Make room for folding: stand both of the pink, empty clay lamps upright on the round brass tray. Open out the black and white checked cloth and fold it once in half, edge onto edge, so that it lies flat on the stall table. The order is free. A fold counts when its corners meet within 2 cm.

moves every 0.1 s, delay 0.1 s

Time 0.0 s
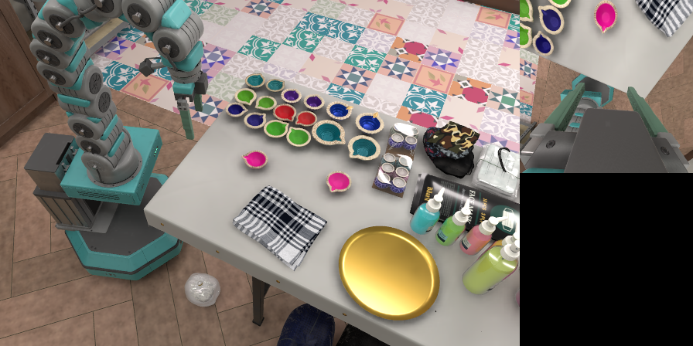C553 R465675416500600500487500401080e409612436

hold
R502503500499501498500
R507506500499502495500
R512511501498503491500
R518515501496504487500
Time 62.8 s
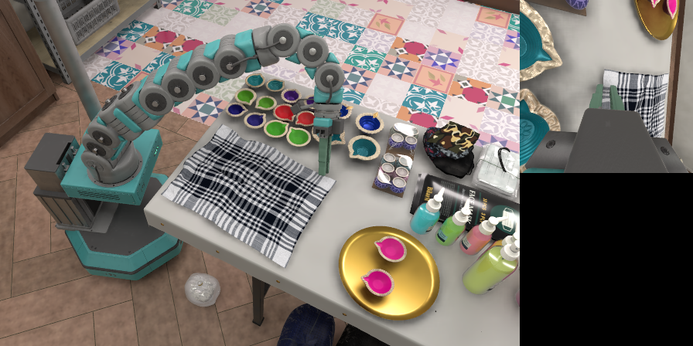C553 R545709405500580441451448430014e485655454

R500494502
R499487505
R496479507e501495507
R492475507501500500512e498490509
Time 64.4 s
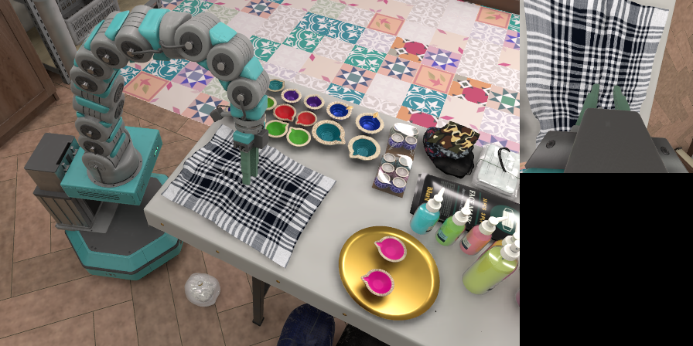C553 R495700393500597474452477415026e438625431

R452500485511499501500
R453500484510499501500
R456499486509500501500
R459499487508500501500
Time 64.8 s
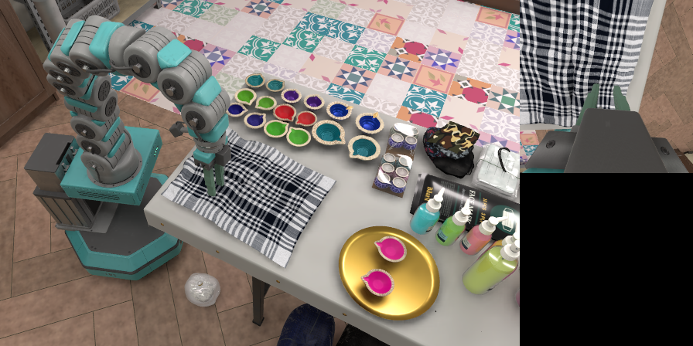C553 R475701386501599490454491412026e420624418

R470500491506500501500
R481500494504500501500
R491500497e493504491
R497499499e497503495
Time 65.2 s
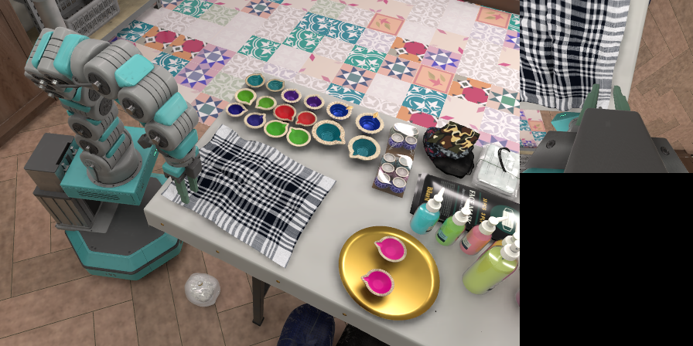C553 R461701381501600499454500411026e409625411

R499499500500500500500
hold
hold
R500503500
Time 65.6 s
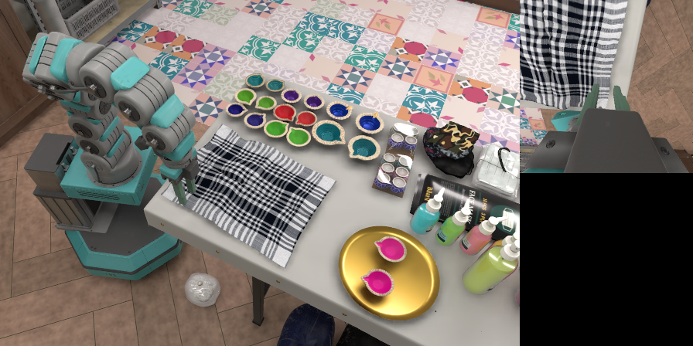C553 R461701381500600500454500411026e408625409

R500507500
R499513501
R499517501
R500517501
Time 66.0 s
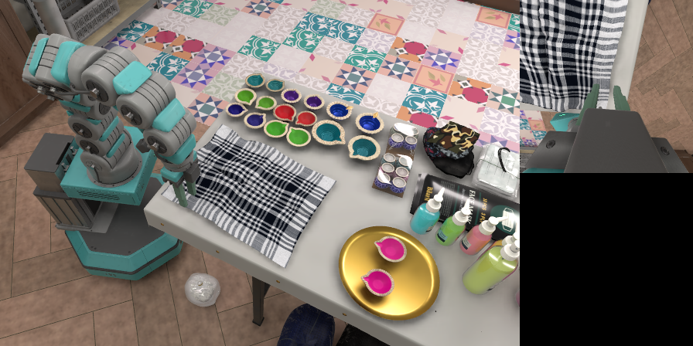C553 R461705381500600500454500411026e407627409

R500515500
R500511500
R500509501
R500505501
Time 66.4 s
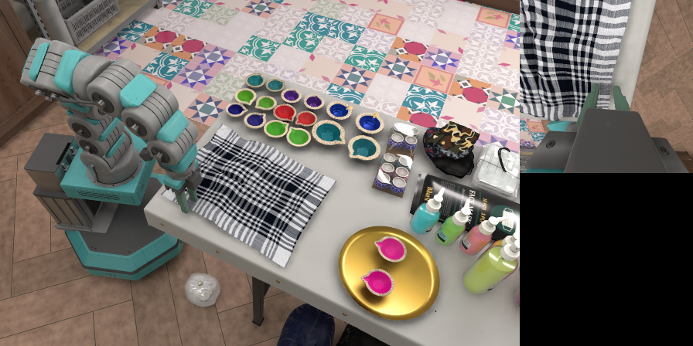C553 R461711381500600500454500411026e407629407

hold
R500501500500500500488
hold
hold
hold
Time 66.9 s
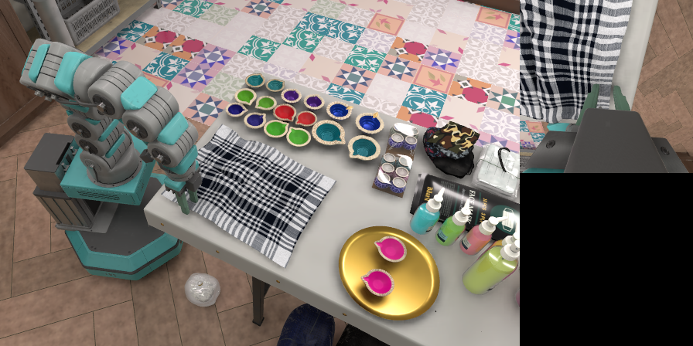C553 R461712381500600500454500411026e407629407

hold
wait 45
R499501500500500500493
R499501500500500500493
R500501500500500500493
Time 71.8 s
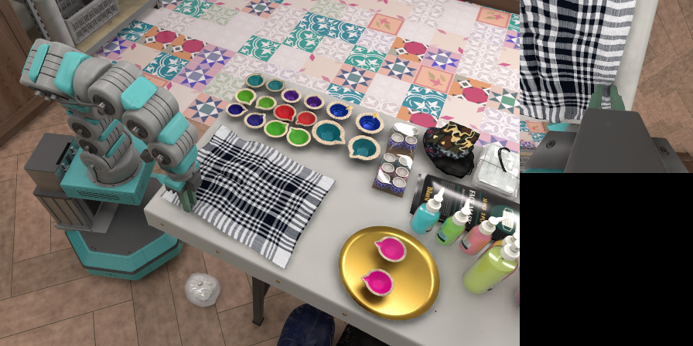C553 R461712381500600500454500411014e407629407

hold
R500501500500500500495
hold
hold
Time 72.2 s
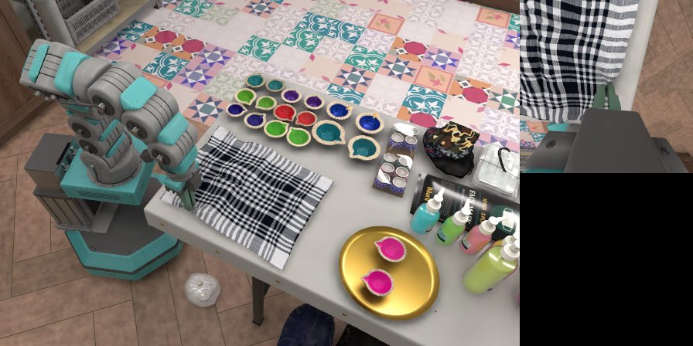C553 R461712381500600500454501411005e407629407

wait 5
R500500500
R500497501
R501493503
R502488505
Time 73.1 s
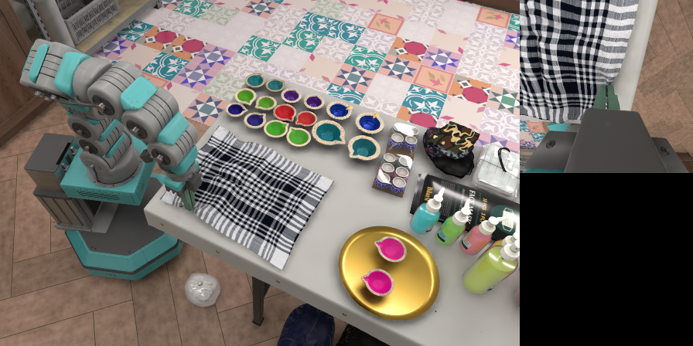C553 R461712381500600500454500411002e407629407

R503487505
R502489504
R501492502
R500496501
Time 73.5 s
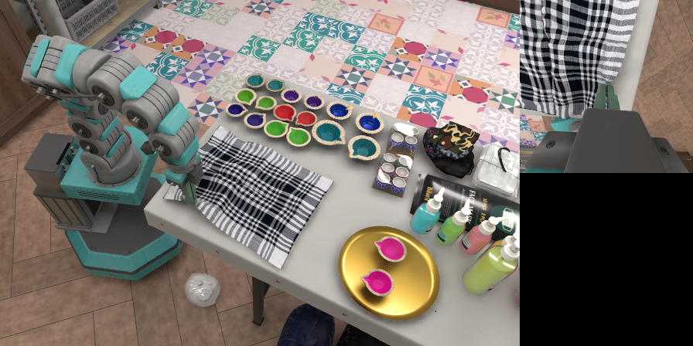C553 R462707383501600500454500411002e408627409

hold
hold
R500493502499500501500
R502486505498501501500
R506478512495501502500
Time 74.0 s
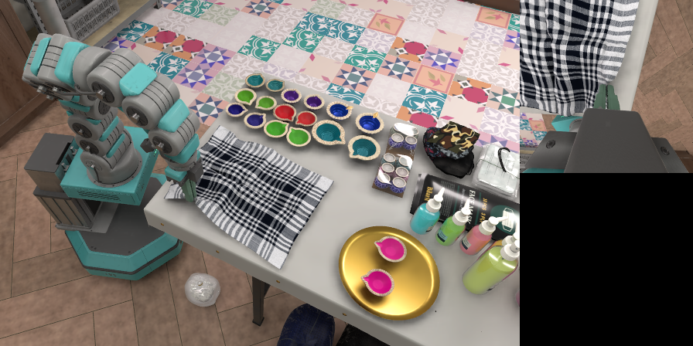C553 R462705384500600500454500411002e409626410

R509473520492501504500
R513473529488502506500
R516478535486502507500
R518485538486502507500
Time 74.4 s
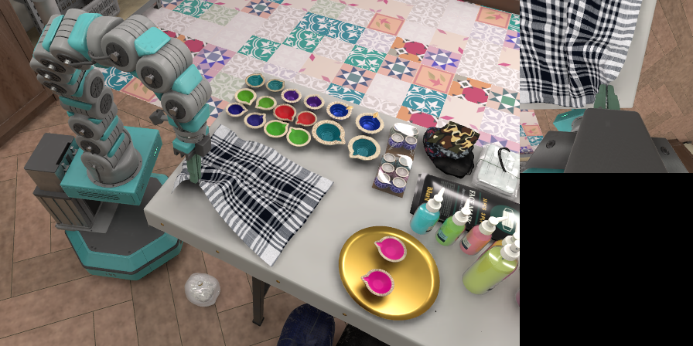C553 R466695392494599487452486413002e415620424

R520493539486501507500
R520501540486501507500
R519508540486502506500
R517516536486502506500
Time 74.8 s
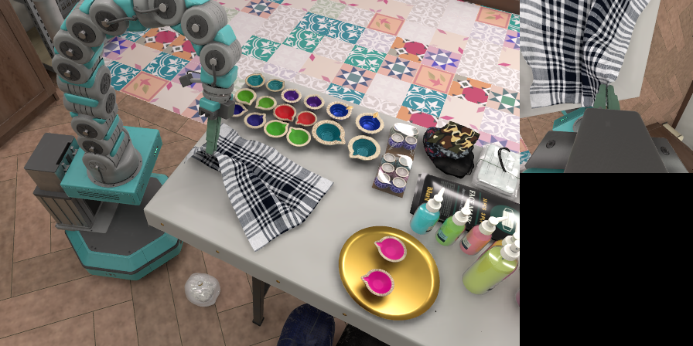C553 R475691409483592466453462420002e429619449

R515521532486501506500
R512524526486500507500
R509524520487500507500
R506518512490501505500
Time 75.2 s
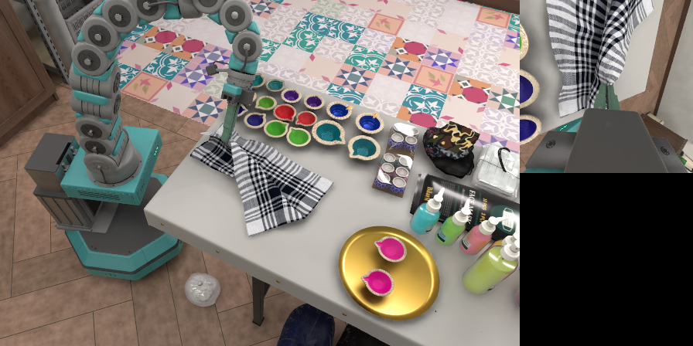C553 R482700424474580446457441432002e442629472

R503511507493500503500
R500506503
hold
hold
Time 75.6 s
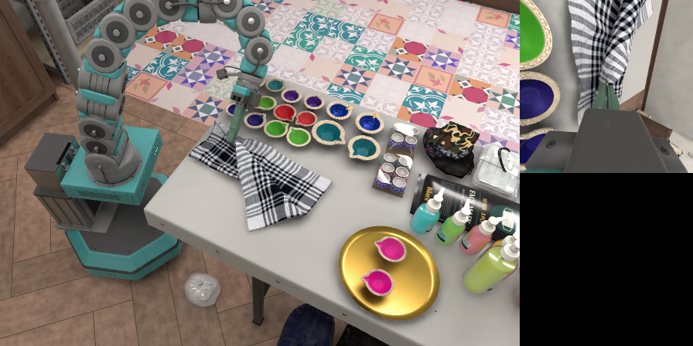C553 R484706428470572437460431440002e448636481

hold
hold
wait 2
R499500498
hold
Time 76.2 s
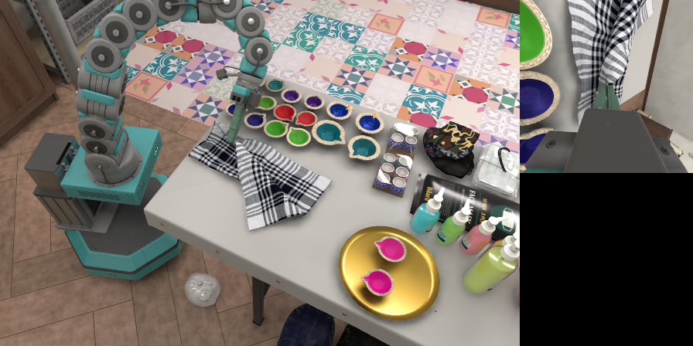C553 R483706428470572438460431440002e448636480

hold
hold
R500503501499500501500
R501507502498500501500
R501508502498500501500
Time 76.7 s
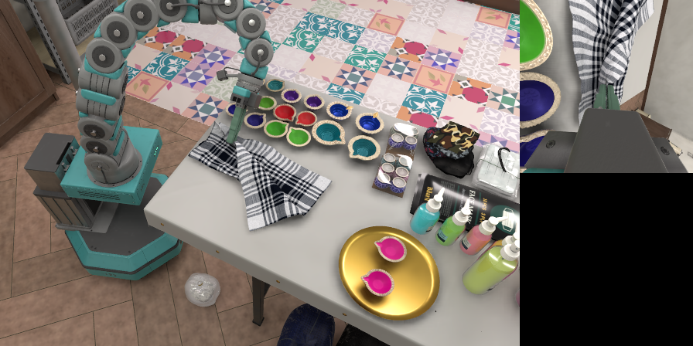C553 R484707428469571437461430440002e449636481

R500507501498500501500
R500504500
hold
hold
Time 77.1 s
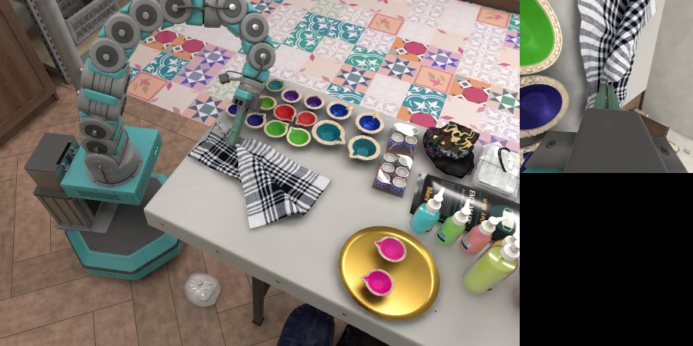C553 R484710429468569435462428442002e451639483

hold
R499498500500500499512
R499497500
hold
hold
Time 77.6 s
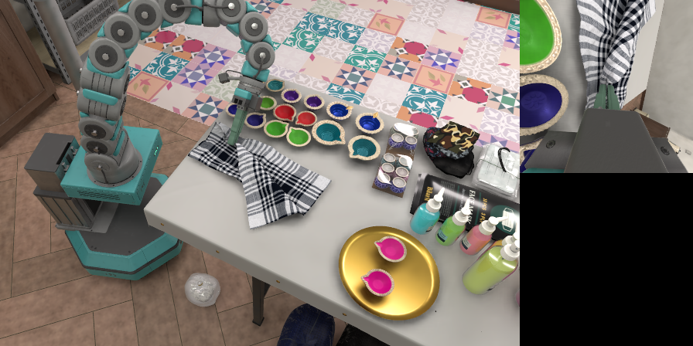C553 R484709429469570435461429442002e450639483

hold
R500498499
R501495502
R502489504
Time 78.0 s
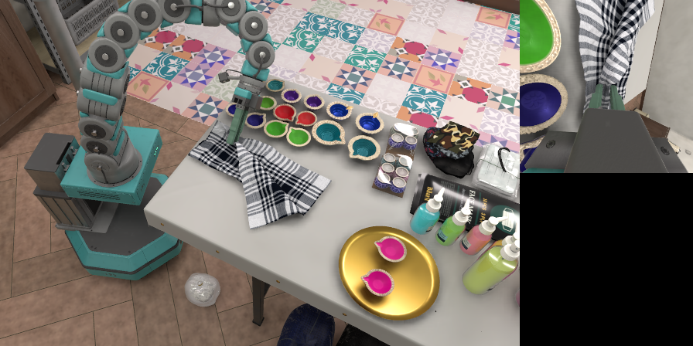C553 R484709429469570435461428442014e450639483

R504481506
R505477504501502500510
R506483492503506496500
R505492478505510491500
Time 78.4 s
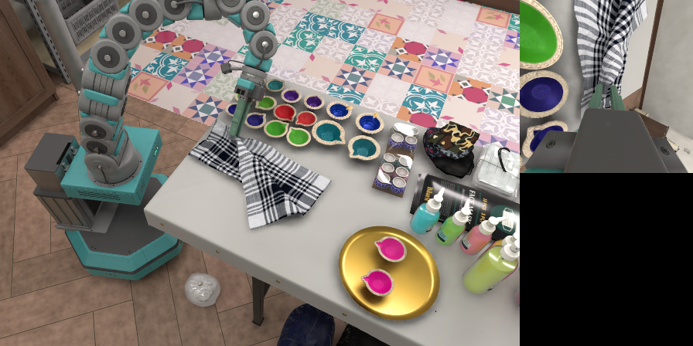C553 R486702432469570436460429442014e451637483

R504497469507511489500
R504499466507511489500
R504500464507512489500
R505500464507512489500
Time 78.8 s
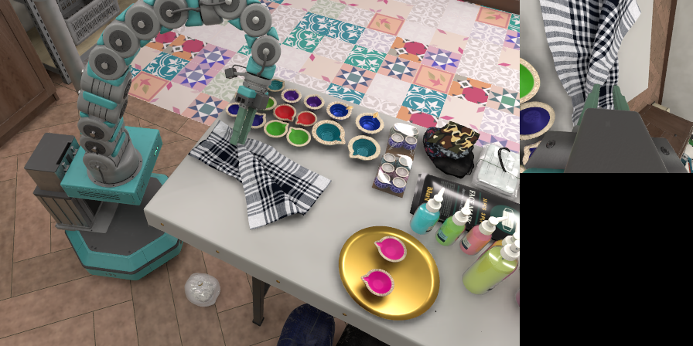C553 R489700420470580448442442444024e452632467

R505500464507511489500
R505501464507511489500
R505501464506512489500
R506501464506512489500
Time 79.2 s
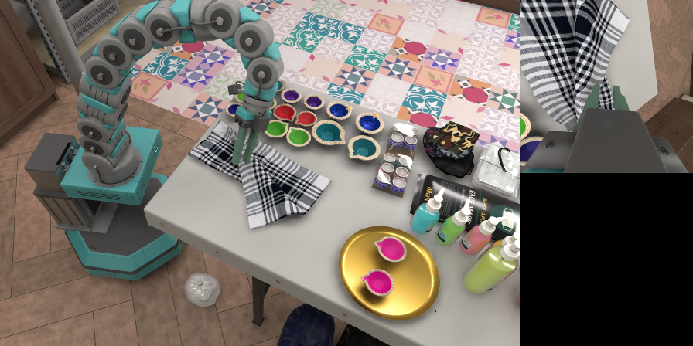C553 R491700404476590463424459450024e452629448

R506500464507511489500
R506500464507511489500
R505500464507512489500
R506499465506512489500
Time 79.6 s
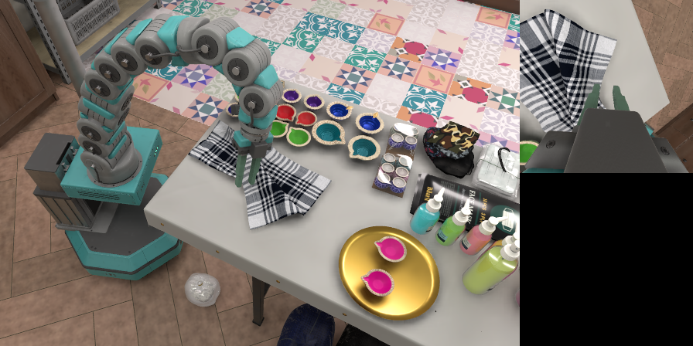C553 R495701388485596477410477462024e451629430

R506499465506511489500
R505500467506510490500
R504499475504508492500
R503499485502505495500
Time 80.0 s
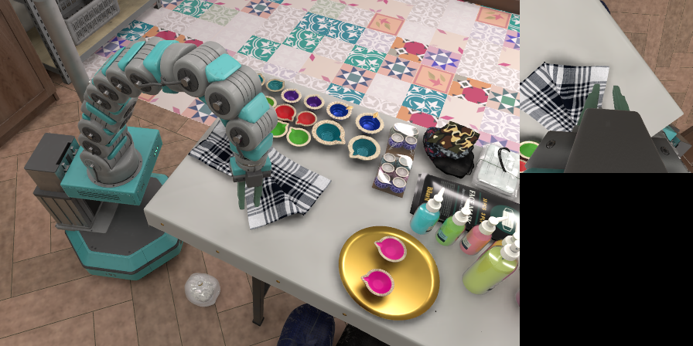C553 R498700373498599489403495477024e449632413

R501499493501502498500
R500499498500501499500
hold
hold
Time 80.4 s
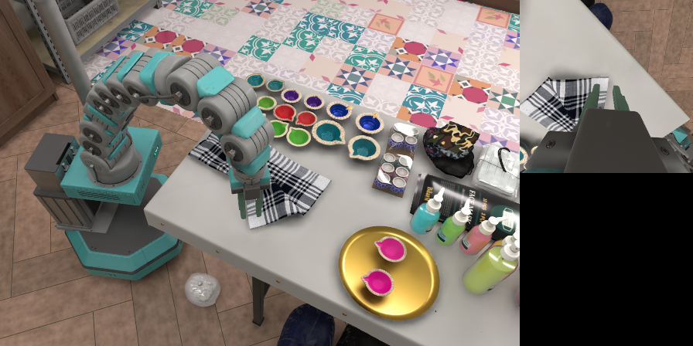C553 R499701368501600492402500482024e448634409

hold
hold
R499499501
R499498502
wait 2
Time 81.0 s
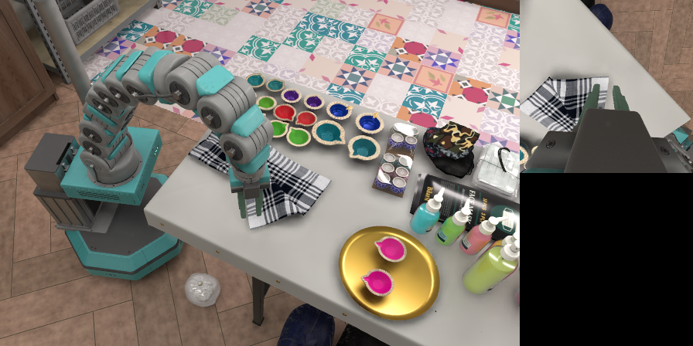C553 R499700369502600491402500482024e448633409

hold
R499504501
R500509502500501500500
R500515503500502500500
R500519504500503500500
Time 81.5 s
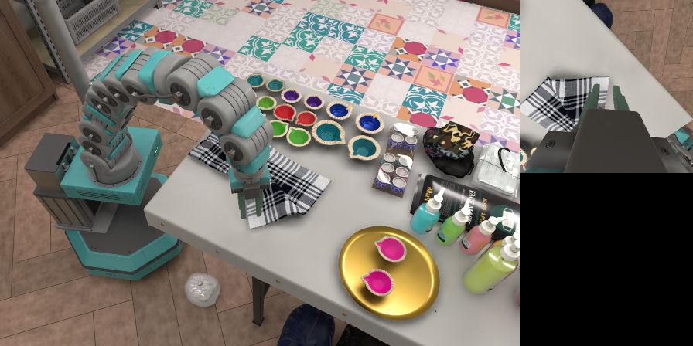C553 R499702369502600491401500483024e448633409

R500517502
R499514502
R499512501
R500508500
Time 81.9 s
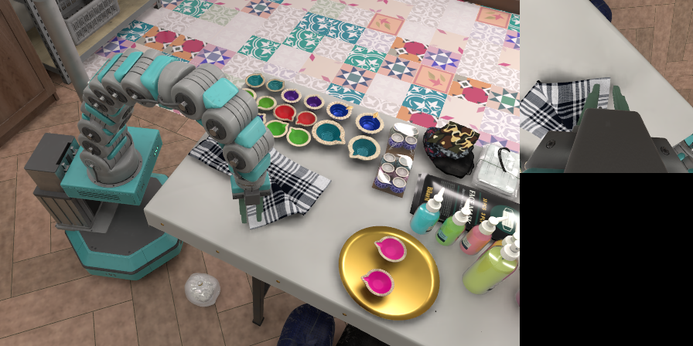C553 R499710370501600491401500485024e447635409

R500504500
hold
R499501500500500500488
hold
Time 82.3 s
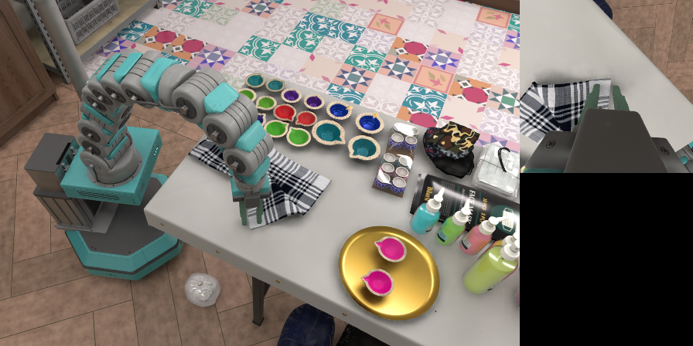C553 R499712370502600491401500485024e447635409

hold
hold
hold
hold
R499501501500500500494
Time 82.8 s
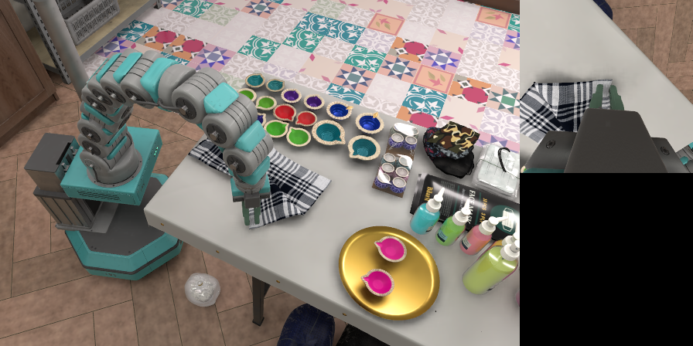C553 R499712370502600491401500485012e447635409

R499501501500500500494
hold
R499501500501500501495
hold
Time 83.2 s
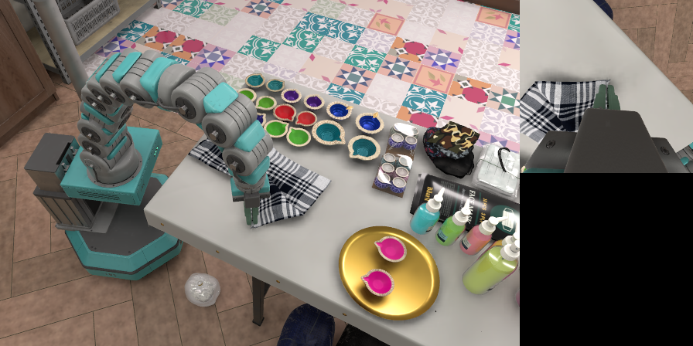C553 R499712370502600491401501485003e447635409

hold
hold
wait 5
R500498501
R502492502
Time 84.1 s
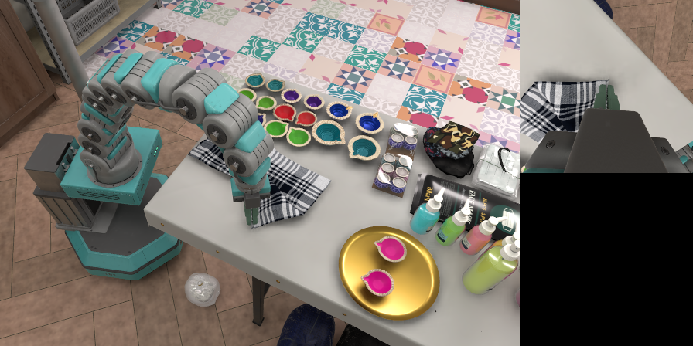C553 R499712370501600492401500485002e447636409

R504487503
R504485503
R503489502
hold
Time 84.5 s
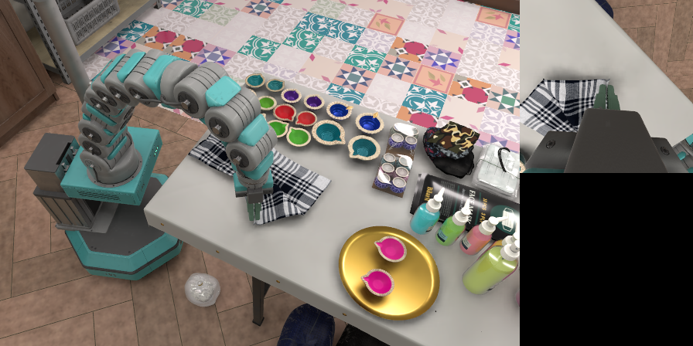C553 R501708371501600492401500485002e449635410

hold
hold
R502493502499498500500
R505487504498494499500
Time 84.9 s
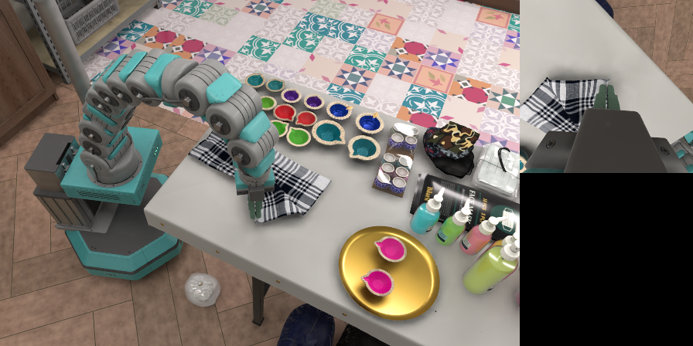C553 R501707371501600492401500485002e449635410

R510479508496490499500
R514473511495487499500
R518476514493486501500
R519482514491486502500
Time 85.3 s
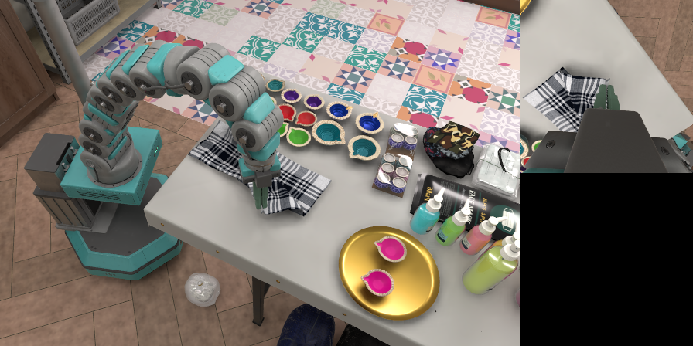C553 R505698375504599487404500472002e451633415

R521487515490487503500
R522490515489487503500
R523494516489487504500
R524497517490487505500
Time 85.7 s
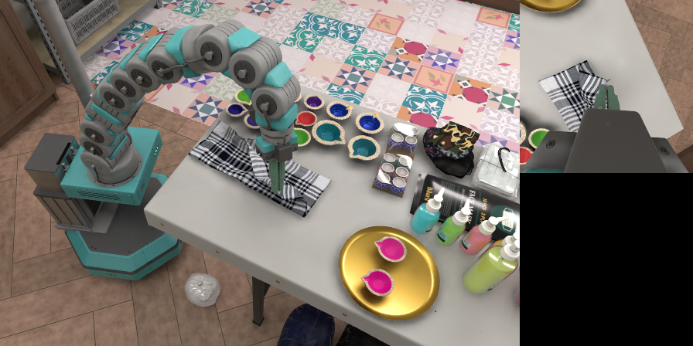C553 R515692381504596473412491454002e458632426

R525500517490487506500
R525502517490487506500
R524505517491487507500
R523510516491487508500
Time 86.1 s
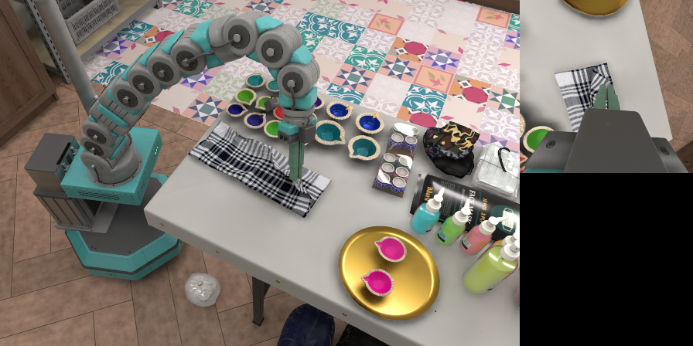C553 R526692389502591459424475440002e468637437

R523515515491487508500
R521516514491488508500
R518518511490492508500
R516520510489496507500
